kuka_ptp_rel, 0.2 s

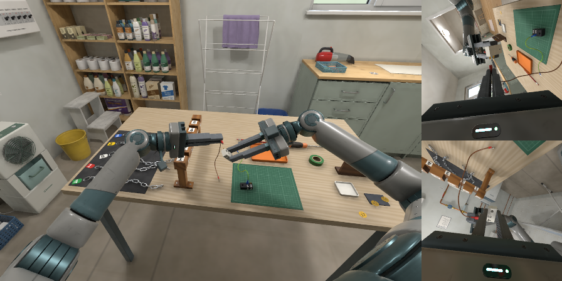R joints 4 66 3 113 121 -61 -70, 522 -331 216, 34 85 -40, -94 25 -24, 24. L joints 56 -3 -52 73 108 -54 16, 585 -313 247, -22 -97 -11, 27 5 -96, 4. Torso joints 694. Camera 132 -44 634, 71 -37 -60, -47 -88 0

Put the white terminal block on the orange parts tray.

R: PTP_REL {A1 -0.09, A2 0.04, A3 0.07, A4 -0.01, A5 0.08, A6 0.01, A7 -0.07}
R: GRIP(0.0)
L: PTP_REL {A1 -0.37, A2 0.40, A3 -0.20, A4 1.11, A5 -0.37, A6 0.35, A7 0.60}
L: GRIP(0.1)
